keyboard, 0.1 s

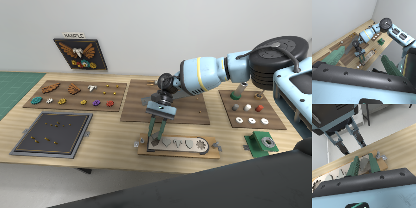R -5 451 212, -27 54 -80, -95 0 32, 29. L -117 5 206, 66 64 41, 53 0 -85, 110. Base. Head -11 51. Camera 534, 0 78 63, 100 0 0

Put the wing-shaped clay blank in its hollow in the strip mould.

R> a1 f6 s4 q1 x3
